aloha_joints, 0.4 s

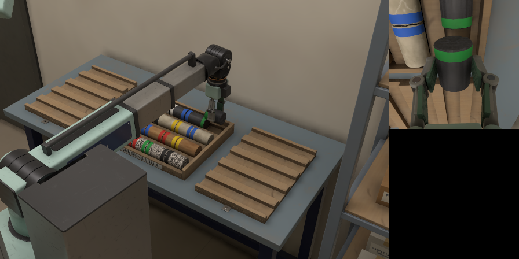R joints 90 93 135 135 0 -93 -96, 54 -729 73, 0 0 -100, 11 -99 0, 47. Torso joints 643. Base. Camera -827 426 1082, 52 -61 -60, -76 -65 1
[1.564, 1.630, 0.135, 0.135, -0.002, -1.631, -1.678, 0.48, 0.643, 0.000, 0.000, 0.000]

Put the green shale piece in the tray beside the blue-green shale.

[1.564, 1.614, 0.135, 0.135, -0.002, -1.614, -1.677, 0.36, 0.643, 0.000, 0.000, 0.000]
